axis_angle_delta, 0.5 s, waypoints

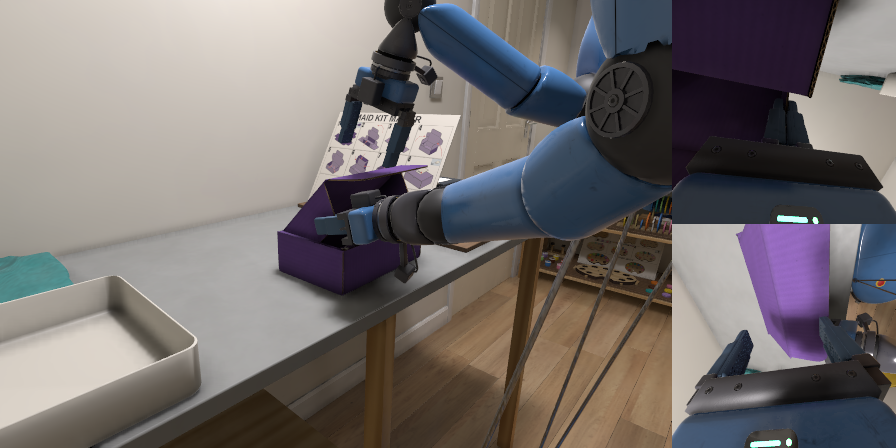R 425 24 237, 32 0 -95, -95 0 -32, 94. L 444 110 113, 97 2 -24, -2 100 -2, 6. Base. Camera -21 600 311, 64 -71 -28, -74 -67 0

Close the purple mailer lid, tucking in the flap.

right position: 0.0 0.0 -2.2; rotation: 0.60 -0.53 -0.59 0.1
left position: 0.0 0.0 0.0; rotation: 0.20 0.04 0.98 0.1; gripper: 0.0
base: 0.0 0.0 0.0
